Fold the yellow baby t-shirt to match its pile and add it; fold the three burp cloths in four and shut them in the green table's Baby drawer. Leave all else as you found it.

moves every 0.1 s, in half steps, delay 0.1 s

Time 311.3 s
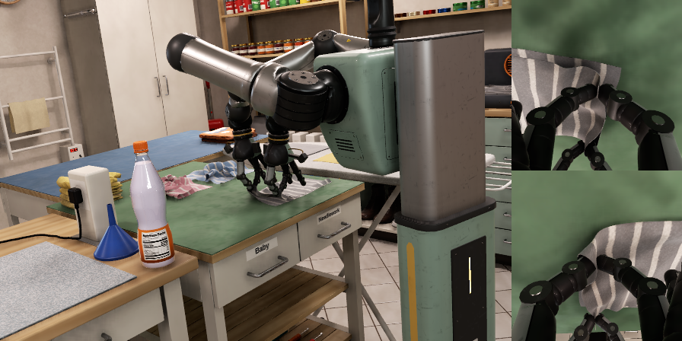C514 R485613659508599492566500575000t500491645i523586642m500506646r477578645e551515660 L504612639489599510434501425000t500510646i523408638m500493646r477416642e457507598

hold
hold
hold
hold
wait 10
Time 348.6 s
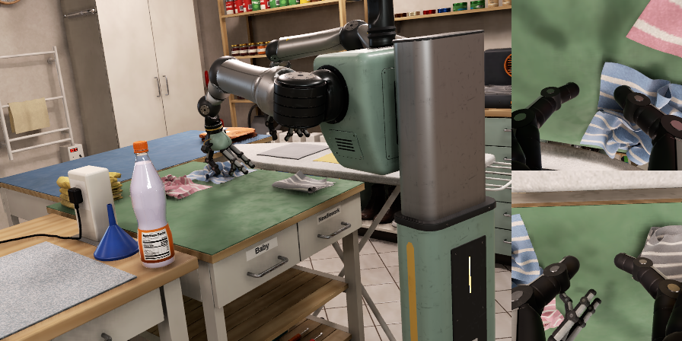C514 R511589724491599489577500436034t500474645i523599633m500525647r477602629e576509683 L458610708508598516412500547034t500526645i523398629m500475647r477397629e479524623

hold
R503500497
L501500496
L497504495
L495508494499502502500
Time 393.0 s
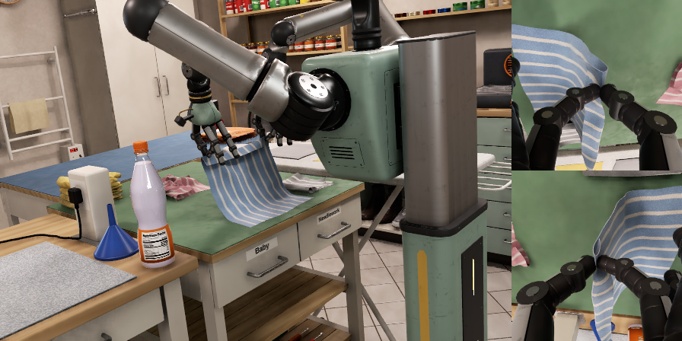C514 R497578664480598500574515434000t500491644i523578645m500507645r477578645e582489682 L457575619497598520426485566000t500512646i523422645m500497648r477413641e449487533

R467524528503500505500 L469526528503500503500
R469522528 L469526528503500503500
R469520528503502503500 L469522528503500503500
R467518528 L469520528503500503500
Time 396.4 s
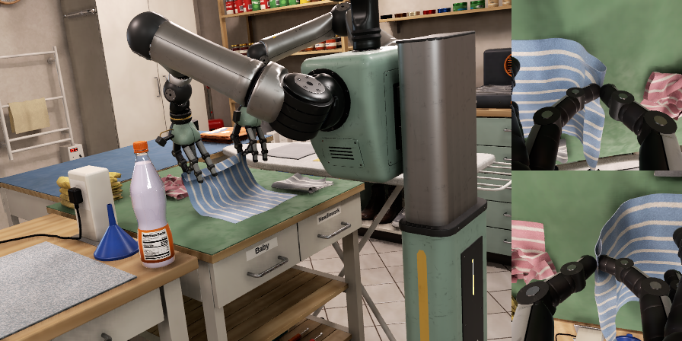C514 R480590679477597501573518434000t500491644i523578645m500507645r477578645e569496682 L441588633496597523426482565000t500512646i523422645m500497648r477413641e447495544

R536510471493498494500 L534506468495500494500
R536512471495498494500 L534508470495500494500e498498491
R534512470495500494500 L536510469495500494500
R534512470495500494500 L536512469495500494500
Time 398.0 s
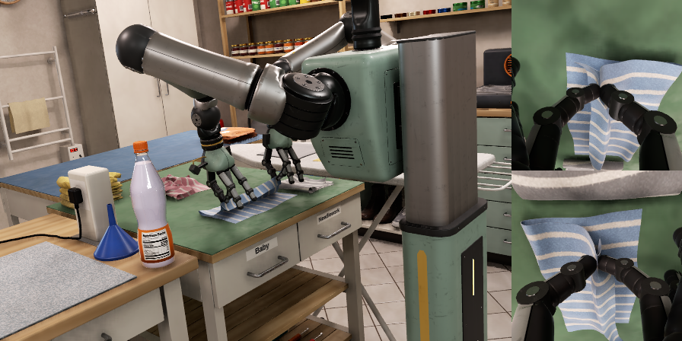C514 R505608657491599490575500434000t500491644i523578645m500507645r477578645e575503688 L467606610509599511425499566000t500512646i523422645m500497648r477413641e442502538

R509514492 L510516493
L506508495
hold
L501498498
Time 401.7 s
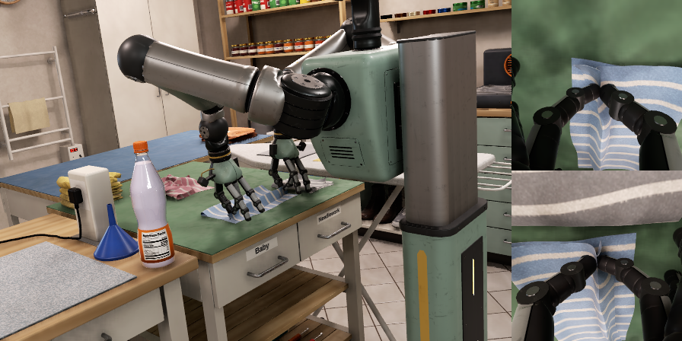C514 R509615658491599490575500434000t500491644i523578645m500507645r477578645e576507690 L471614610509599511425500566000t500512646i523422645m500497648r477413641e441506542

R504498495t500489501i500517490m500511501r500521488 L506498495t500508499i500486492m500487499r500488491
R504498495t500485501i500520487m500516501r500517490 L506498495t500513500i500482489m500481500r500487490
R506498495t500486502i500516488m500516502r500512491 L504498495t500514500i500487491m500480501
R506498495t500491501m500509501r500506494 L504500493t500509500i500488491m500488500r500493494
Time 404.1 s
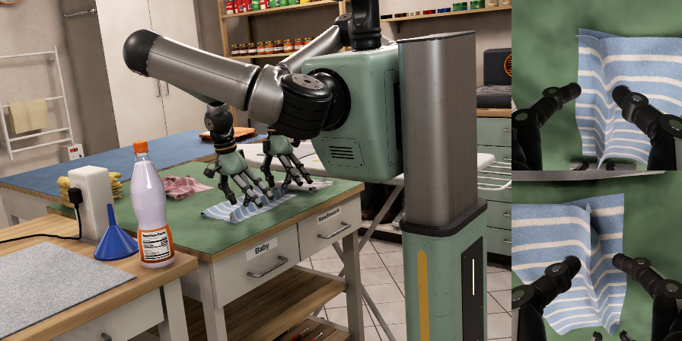C514 R503611648493599488575497434030t500475645i523602629m500523646r477603629e568504686 L477610615512599509426503567030t500525645i523398630m500477647r477397629e444504548

R473498469 L518500524
R480508475 L517510520
R487520482 L516520515
R496526486e479512494 L513524506
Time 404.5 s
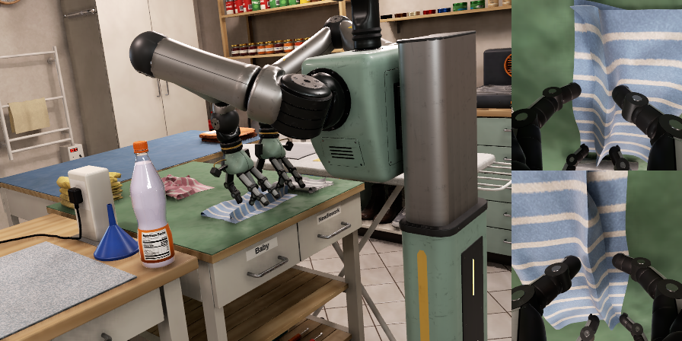C514 R499612643493599488575497434030t500475645i523602629m500523646r477603629e563505684 L480611620511599509426503567030t500525645i523398630m500477647r477397629e445505552

R502526492 L509524496
R508520494 L507518492
R510512493 L507512490
R507506496
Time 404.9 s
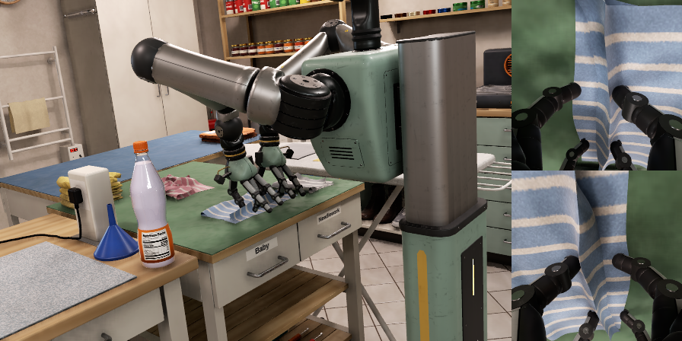C514 R499617641493599488575497434030t500475645i523602629m500523646r477603629e560507684 L482616619512599509426503567030t500525645i523398630m500477647r477397629e445508555

hold
R502498499
hold
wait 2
R503480503500502500500 L499482496e504484495
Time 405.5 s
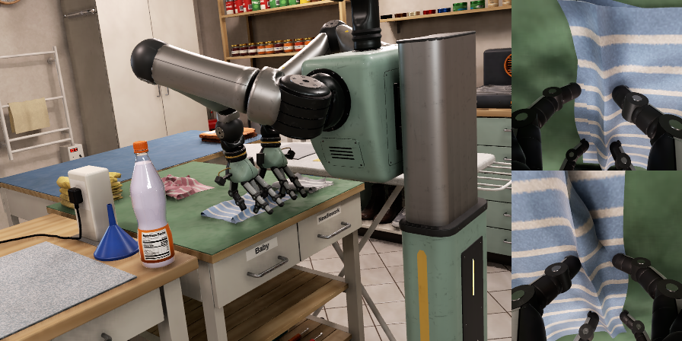C514 R500618641493599488575497434030t500475645i523602629m500523646r477603629e560508684 L482617619512599509426503567030t500525645i523398630m500477647r477397629e444509555

R505462506500504500500 L495464494500502500500
R505454504502508501500 L493454496501508502500
R506458502502514501500 L492458498501514502500
R504466499502522501500 L489468503499520502500
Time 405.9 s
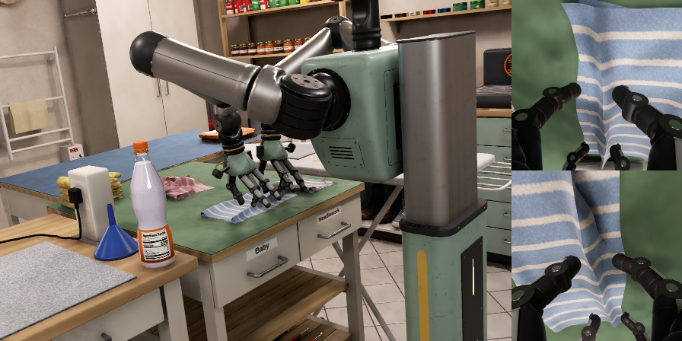C514 R500611642492599488573498432030t500475645i523602629m500523646r477603629e563504684 L481611619511599509427502569030t500525645i523398630m500477647r477397629e445504552

R504478495502528501500 L483478510499528502500
R505486491502530501500 L479484515500532500500
R507488490500532500500 L477486516500532500500
R508490488500532500500e497492495 L476490518501532502500
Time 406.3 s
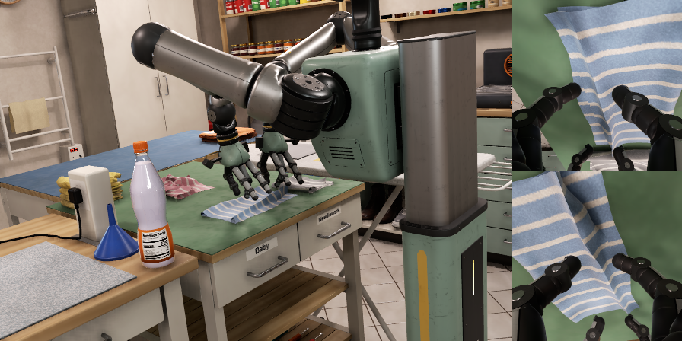C514 R501606642490599492558499419030t500475645i523602629m500523646r477603629e565502684 L477605621512599507442501582030t500525645i523398630m500477647r477397629e447500552

R508492486502532501500 L475490522501532502500
R506494485502532499500 L475492522501532502500
R503494488501532498500 L477494521499532502500
R501496490500532500500 L480496519499530502500
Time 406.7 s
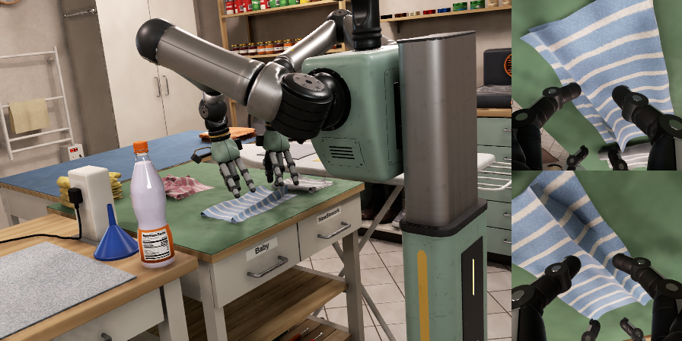C514 R502605639489599495536500407030t500475645i523602629m500523646r477603629e564500683 L471603625512599504464500593030t500525645i523398630m500477647r477397629e449498555

R498500491500532500500 L484498518502530501500
R496500491500532500500 L488500521502532501500e519494526
R493500488500532500500 L491502524499532502500
R491500487501532498500 L494502527499532502500
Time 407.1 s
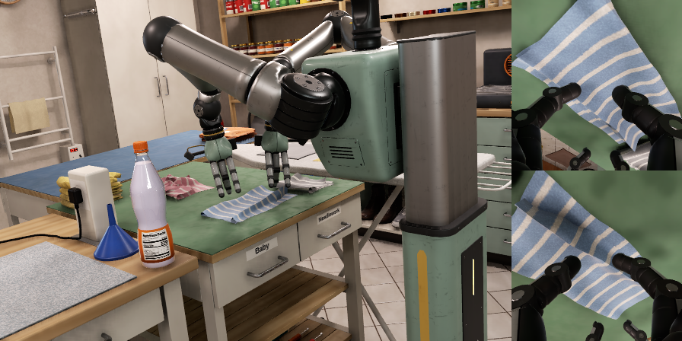C514 R502604637488599498512500401030t500475645i523602629m500523646r477603629e562501682 L467603630512599502488500599030t500525645i523398630m500477647r477397629e453497560

R489500486501532498500 L497502530502532501500
R488502484500532500500e473500484 L500504529502532501500
R489502482500532500500e473500484 L504504530501532502500
R489502482500530500500e473504486 L506504529501532502500e524512540
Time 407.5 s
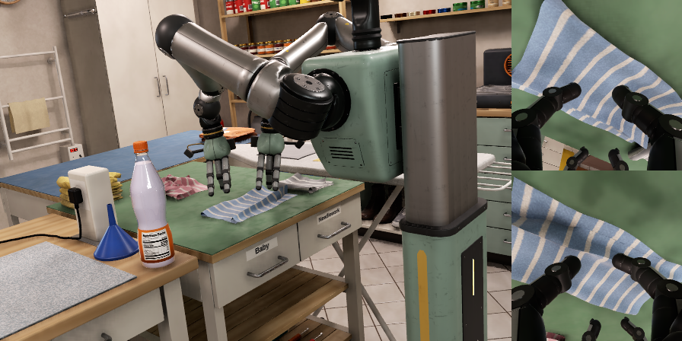C514 R499605634489599502484500401030t500475645i523602629m500523646r477603629e555501678 L466604637511599498515500599030t500525645i523398630m500477647r477397629e460497570

R488504484500532500500e473508486 L509504528500532500500e517520536
R489506486500532500500e475508486 L508506523500530500500
R487506486500532500500 L509506519501532502500
R489508486500532500500 L510508515502532501500e517514528
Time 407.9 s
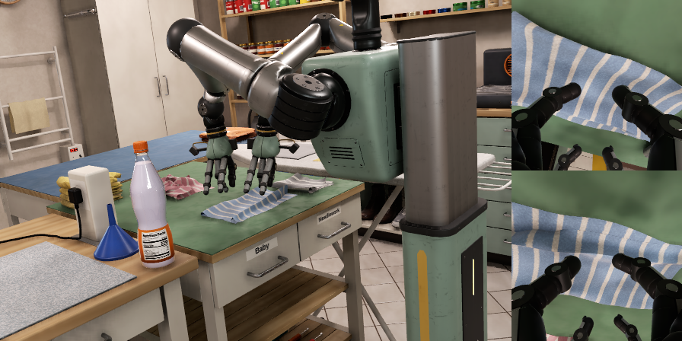C514 R496606631490599504460500408030t500475645i523602629m500523646r477603629e549502675 L467606643510599496539500592030t500525645i523398630m500477647r477397629e464499577

R491510487500530500500 L513510514500530500500e512520524
R488514490500528500500 L511512512500528500500e514520525
R490514491500526500500 L510512509500526500500
R492510493500520500500 L507510506500520500500
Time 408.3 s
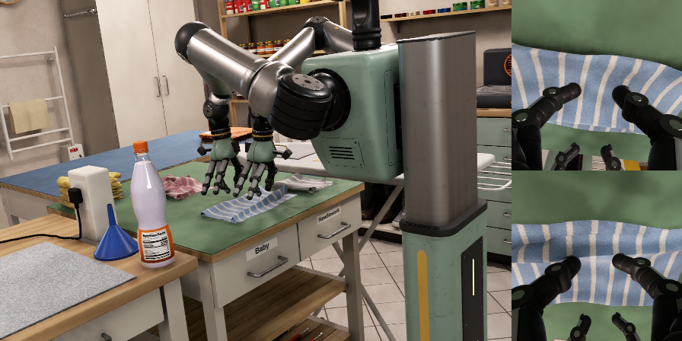C514 R493609629492599506441500420030t500475645i523602629m500523646r477603629e544505672 L470608647509599494559500581030t500525645i523398630m500477647r477397629e467502582

R495506494500514500500 L507506504500514500500
R499504496 L504502501502508501500
L502500499
L501498498500500500500
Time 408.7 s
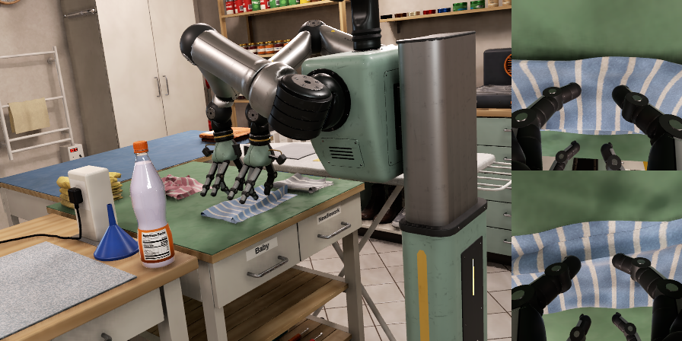C514 R492611628493600507434500425030t500475645i523602629m500523646r477603629e543506671 L471610648508599493566500575030t500525645i523398630m500477647r477397629e468502583

hold
hold
R501500504 L502504499
R501504511499502502500 L502510501e497520510
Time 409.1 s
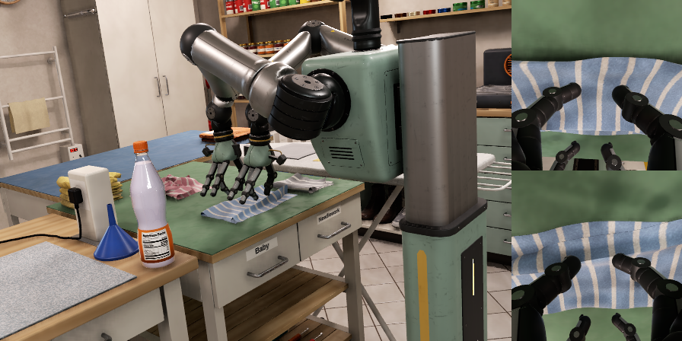C514 R492611628493599507434500425030t500475645i523602629m500523646r477603629e543507671 L470610648508599493566500575030t500525645i523398630m500477647r477397629e468502583

R501508513 L501514502498500499500e497528512
R499512512 L501516504e499526512
R500514506 L501518502
R502516501 L501516498500500500500
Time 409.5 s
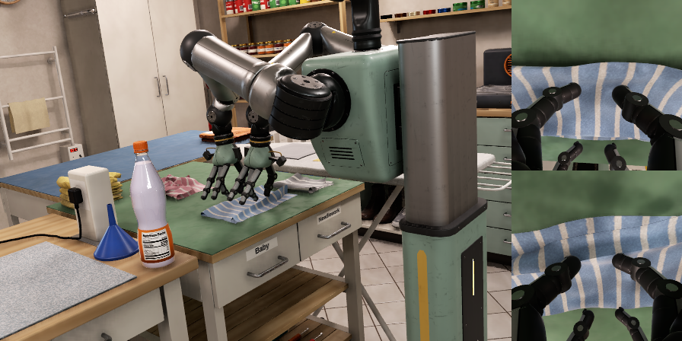C514 R492613631492599507433500426030t500475645i523602629m500523646r477603629e544508673 L471613649508599492566500575030t500525645i523398630m500477647r477397629e467507585

R503516497 L501512496
R501514496 L501510498
R501512496 L501508498
R502510499
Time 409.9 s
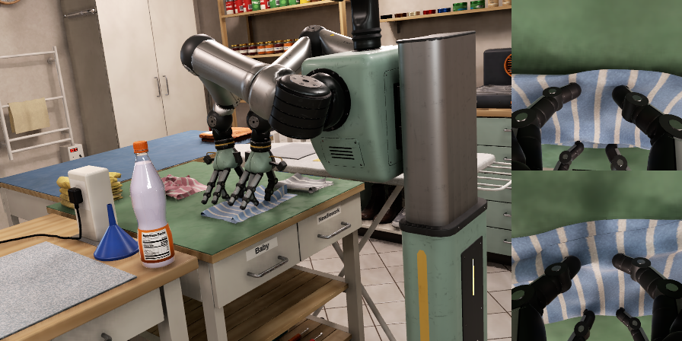C514 R492617631492599507433500426030t500475645i523602629m500523646r477603629e543511673 L470617649509599492566501575030t500525645i523398630m500477647r477397629e467509586

R502504499 L502500499
hold
hold
hold
R501500498 L501500496
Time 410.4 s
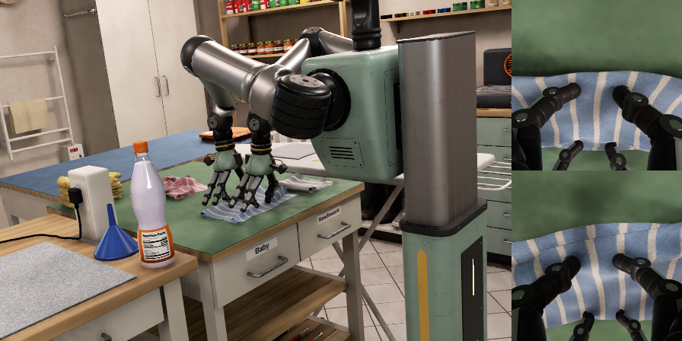C514 R492618631492599507433500426030t500475645i523602629m500523646r477603629e543511674 L471617649508599492566501575030t500525645i523398630m500477647r477397629e467509586

R501504498 L501504496
R501506498 L501508496
R500506500 L501508498
R500508500
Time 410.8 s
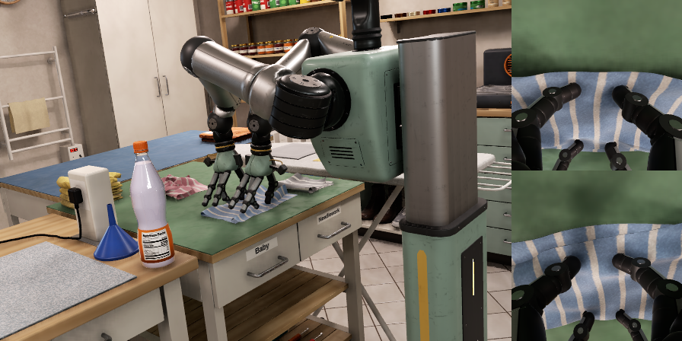C514 R492618631492599507433500426030t500475645i523602629m500523646r477603629e542512673 L471618649508599492566500575030t500524645i523398630m500477647r477397629e467510586

L501508496
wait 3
Rt500500501
Lt500501501
hold
hold
Rt500503500m500497500 Lt500497500m500503500
R501506498t500505500m500495500 Lt500495500m500505500
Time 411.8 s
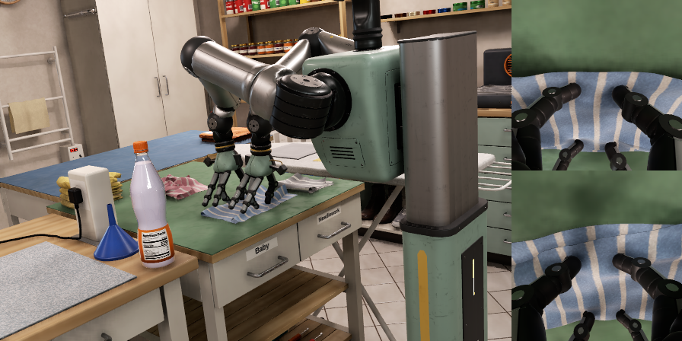C514 R492618631492599507433500426030t500475645i523602629m500523646r477603629e542512673 L471618649509599492566500575030t500524645i523398630m500477646r477397629e467510586

hold
Rm500495500 L501508496m500504500
Rt500504500m500495500 L501508496498500501500t500496500m500504500
R501506498497500503500t500504500 Lt500496500m500504500
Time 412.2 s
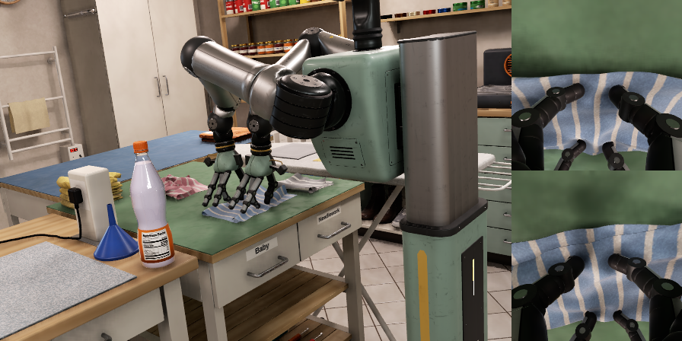C514 R492618631492599507433500426022t500479645i523602629m500518646r477603629e542512673 L471618649509599492566500575022t500521645i523398630m500481646r477397629e467510586

Rt500504500m500495500 L499506496m500504500
Rm500495500 Lt500496500m500504500
Rt500503501m500495500 L499508496m500504500
Rt500503501m500495500 L499508496498500501500t500501500m500505500
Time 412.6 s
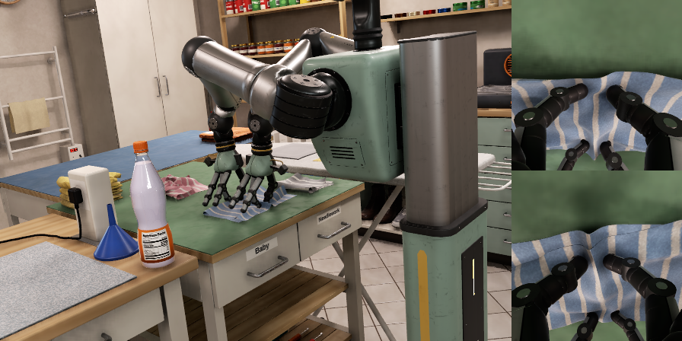C514 R492618632491599506433499426012t500483644i523602629m500513647r477603629e543512674 L471618649508599492566500575016t500518645i523398630m500484646r477397629e467510586

Rt500503501m500495500
Rt500504500m500495500 Lm500505500
Rt500504500m500495500 Lm500505500
Rt500504501m500495500 L501508496t500501501m500505500
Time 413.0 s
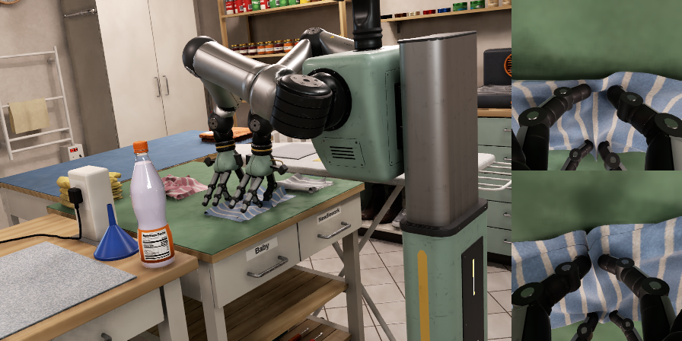C514 R492618631491599506433499426005t500486644i523602629m500508647r477603629e543512674 L471618649508599491566501575014t500519644i523398630m500487647r477397629e468510586

Rt500499501m500494500 Lm500502499
Rm500494499 Lt500496499i500501501m500507497r500502502
Rt500501500m500497499 Lt500491497i500504503m500513494r500506505
Rt500506498i500499501m500491496r500499501 Lt500490497i500508506m500515494
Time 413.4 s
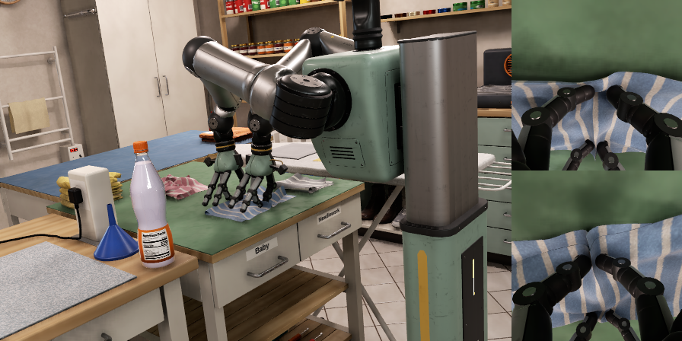C514 R492618631491599506433498426003t500486645i523602629m500506648r477603629e543512674 L471618649508599492566501575006t500517644i523399631m500493645r477399630e468510586

Rt500510497i500495504m500486493r500496504 Lm500511495r500506505
Rt500512495i500494505m500482490r500492506 Lt500493498i500506505m500509496r500506505
Ri500494505m500482491r500492506 Lt500493498i500507504r500506505
Ri500494505r500494505 Li500507504r500507505
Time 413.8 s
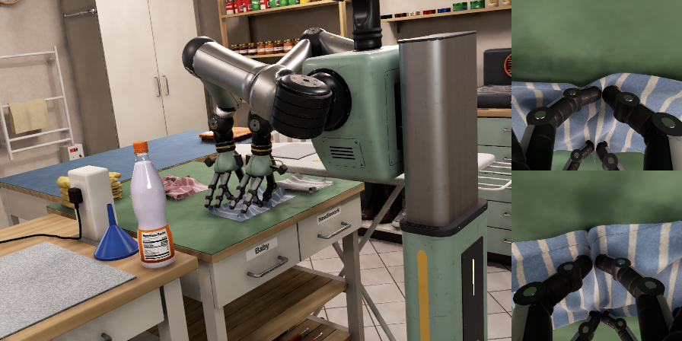C514 R492618631491599506433499426001t500487645i523598633m500506647r477597634e543512674 L471618649508599491566501575000t500515643i523406636m500497643r477405636e468510586

Ri500493505r500493504 Li500507504r500507504
Ri500493505r500493504 Li500507504m500509496r500504503
R501500498i500493504r500493504 L501500496i500507504r500505503
R501492498500498500500i500493504r500493504 L501492496t500493498i500507504r500505503e498504499
